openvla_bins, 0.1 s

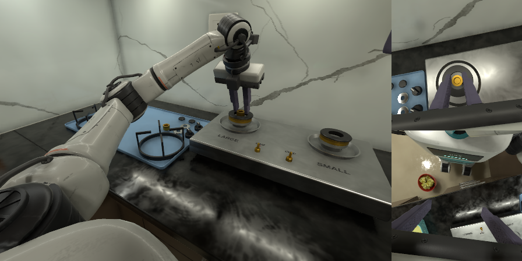R 173 -34 60, 0 88 48, -59 -39 71, 128. L 156 -76 599, 27 57 77, 83 27 -49, 27. Base. Head 54 29. Camera 353, 0 -88 -48

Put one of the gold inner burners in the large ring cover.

128 128 128 128 128 128 255 128 129 129 128 128 128 0 128 128 128 128 128
